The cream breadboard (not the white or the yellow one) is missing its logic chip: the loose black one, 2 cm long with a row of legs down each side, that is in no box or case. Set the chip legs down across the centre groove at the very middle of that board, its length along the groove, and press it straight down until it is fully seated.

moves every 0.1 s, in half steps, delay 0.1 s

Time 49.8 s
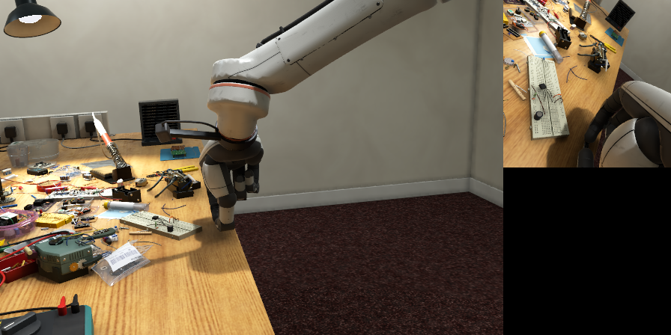C513 R486577469499600503478497598002t524550654i525583656m509563592r486559582l469559574e591473411

R482462508497490503500
R468472517496480508500
R455488523494472513500
R450496527492468513500
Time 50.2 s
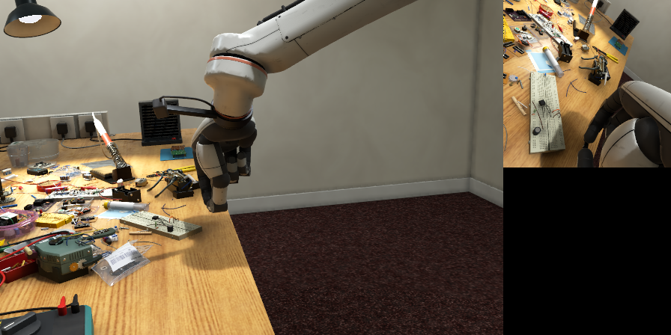C513 R481571471497600501470498595002t525550655i526582657m509563592r486560582l469559574e592473412

R448498526492466513500
R446498527492466515500
R444498527493468517500
R444498529493468517500
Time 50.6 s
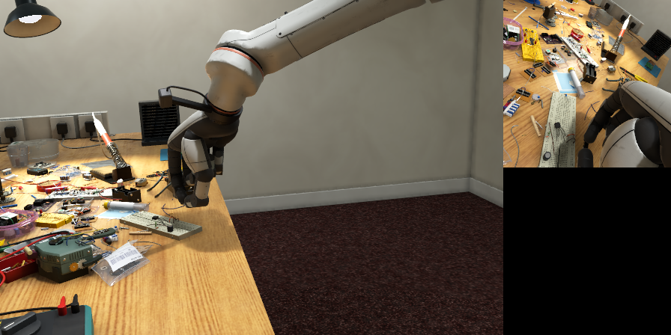C513 R468571477488599493445500584002t525550655i526582657m509563592r486560582l469559574e590481421

R446498529493468517500
R450500527491470516500
R459504522492474515500
R473512515496484512500
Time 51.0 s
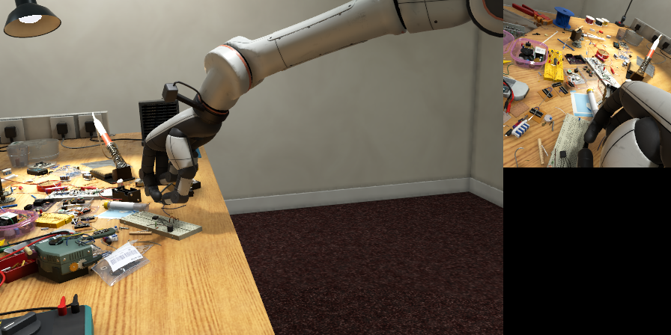C513 R456571482482597483428499569002t525550655i526582657m509563592r486560582l469559574e587496429

R487516504498494507500
R496510501
R500502500
hold
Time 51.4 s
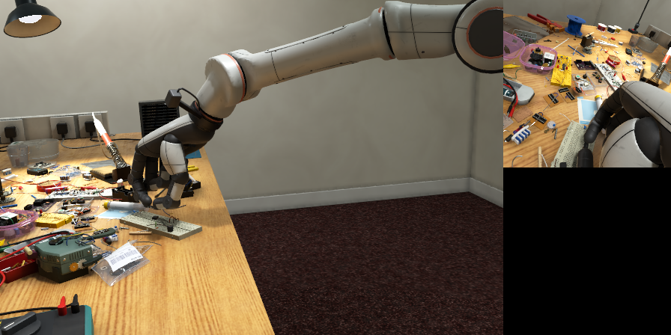C513 R453574483480596481425497566002t525550655i526582657m509563592r486560582l469559574e586500431

hold
R502504499
R502512499
R502516499
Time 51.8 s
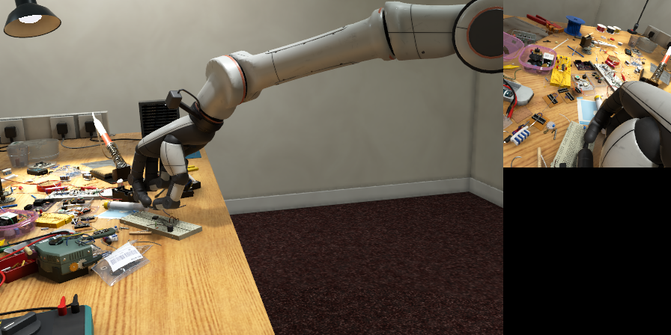C513 R453575483479596481425497566002t525550655i526582657m509563592r486560582l469559574e586501431

R502516499
R502512499
R502508499
hold
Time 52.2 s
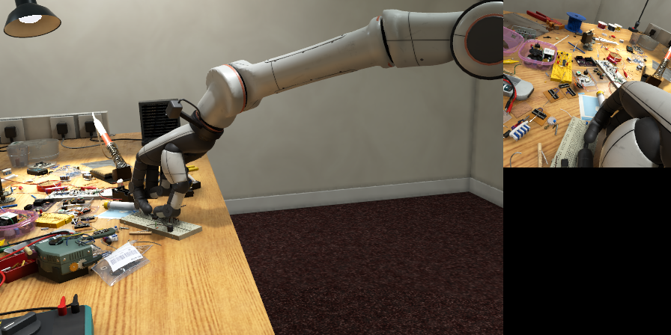C513 R452578483479596481425497566002t525550655i526582657m509563592r486560582l469559574e585503431

hold
Rt500502499i500498499
R501504497t499500500i500499500
Rt500499500i500501500
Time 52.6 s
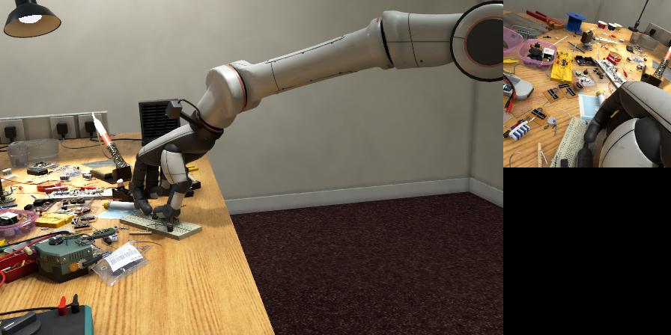C513 R453578483480596481425497566002t525550655i526583657m509563592r486560582l469559574e585503431

Rt500498500i500502500
Rt500497500i500503500
Rt500496500i500503500
Rt500496501
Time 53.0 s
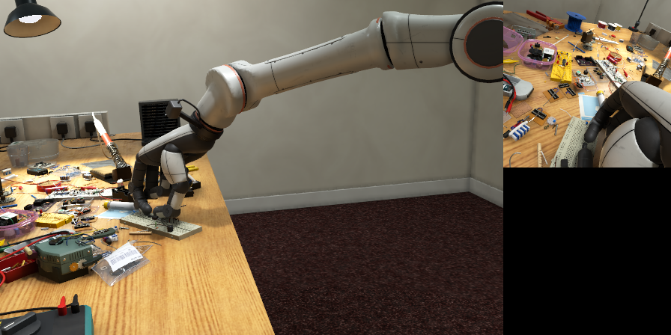C513 R452579483480596481425497566004t525549654i526585657m509563592r486560582l469559574e585504431

Rt500496501
Rt500496501
Rt499496501
hold
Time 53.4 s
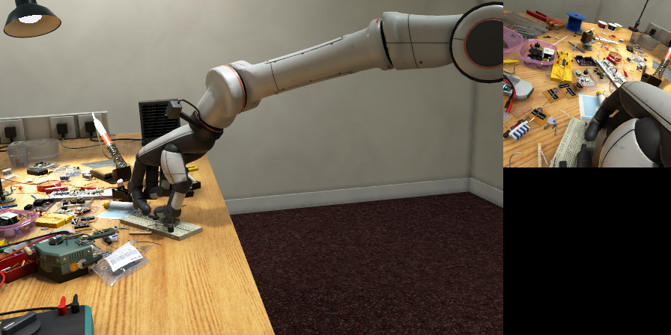C513 R452579483480596481425497566007t526546654i526586657m509563592r486560582l469559574e585504431

hold
R504498499
R504488499
R502478499505496503500t499499501
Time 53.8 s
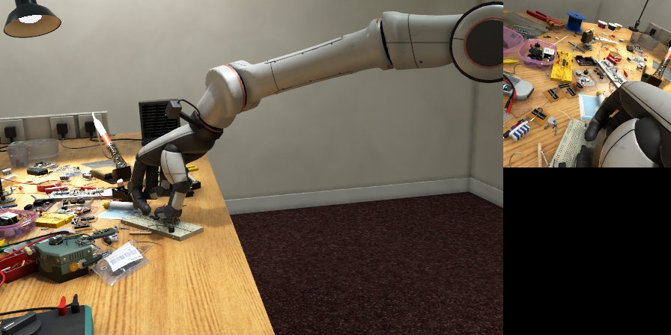C513 R453578483480596481425497566009t525544655i526586657m509563592r486560582l469559574e585503431

R499470498509488503500t500501500i500501500m500500501r500499501l500500501
R499472498514482504500t500503500i499501500m500499507r500497504l501497504
R500476500516476505500m500500509r500496505l501497505
R500476500519474506500m500500509r500498509l500499503
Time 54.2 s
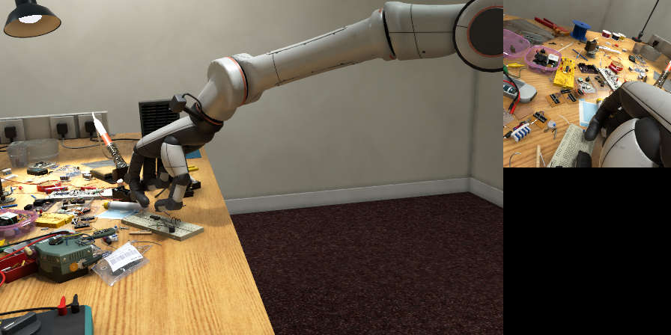C513 R452574484479597487419491557008t525545655i525587657m509562596r486558584l469557577e587498431

R500478500519474506500m500500503l500500502
R501480497518476504500m500500503r500501505l501500502
R502482499514480504500m500500503r500500503l501500502
R501488497508488504500r500500502l500500502
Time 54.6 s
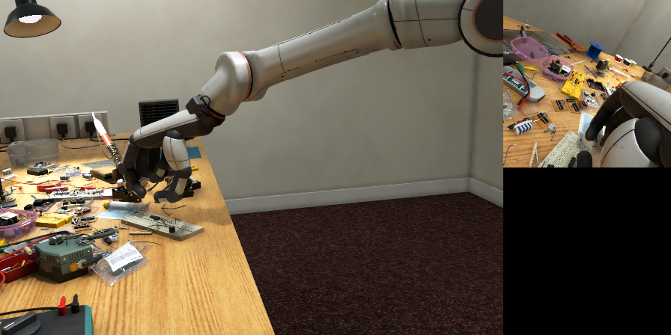C513 R452570484478597496410481539007t525546655i525587657m509562602r486557592l470556580e588494431

Rm499500503l500500503
hold
Rl501500502
Rl501500502
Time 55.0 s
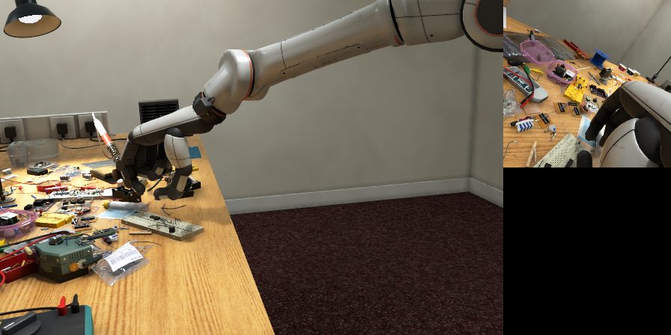C513 R452569484477597498409479535007t525546655i525587657m509562605r486557594l469556583e588494431

R502496499t505503501i499504502m500500501
Rt534519501i497525511m499501521r500499507l500500502
Rt559543491i499573507m497543565r497513549l500498519
Rt561564472i508595490m496617562r491573576l490529556
Rt532574456i509581475m499644521r489636544l475588554
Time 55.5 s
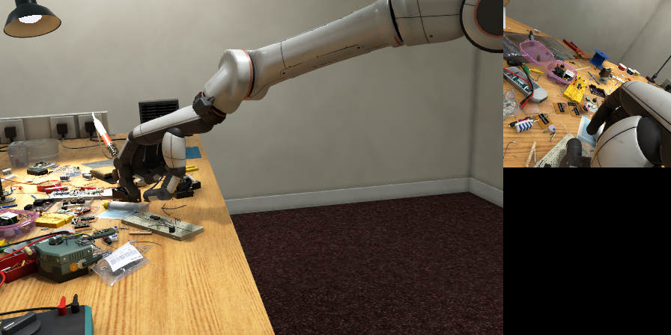C513 R451569485477597497409479536013t572573655i522637670m507578654r486558625l470553596e588494431

Rt492565456i512539478m501608480r491627502l472616515
Rt484538473i508513489r498572475
Rt492513490i504498502m500508493r501517488l495535480
Rt499489509i493468525m499471517r502491506l500505496
